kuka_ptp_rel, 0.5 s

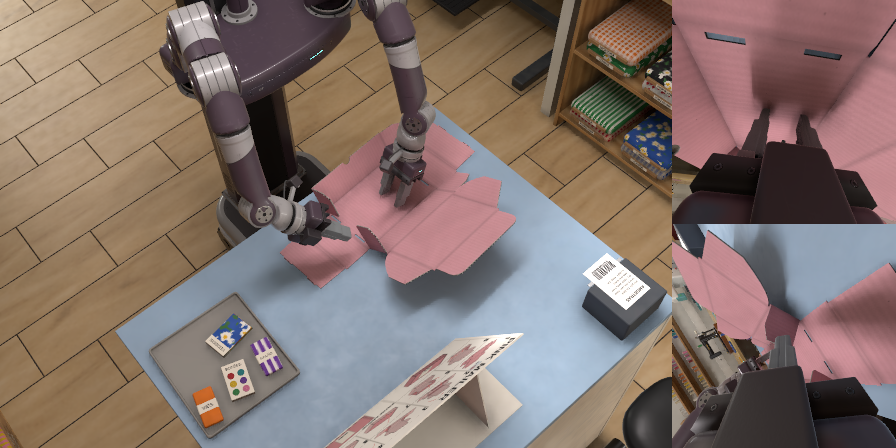R joints 18 38 37 78 78 49 -53, 539 -174 94, 39 65 -65, -34 -55 -76, 0. L joints -13 49 23 80 46 30 65, 493 7 19, 2 -37 -93, 100 5 0, 40. Torso joints 728. Base. Camera 1338 -719 1584, -46 31 -83, 63 77 -7

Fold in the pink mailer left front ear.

R: PTP_REL {A1 -3.55, A2 -4.26, A3 -4.82, A4 7.22, A5 -6.73, A6 -7.38, A7 21.97}
R: GRIP(40.0)
L: PTP_REL {A1 0.39, A2 -7.07, A3 0.55, A4 5.28, A5 -0.14, A6 0.04, A7 0.05}
L: GRIP(0.0)
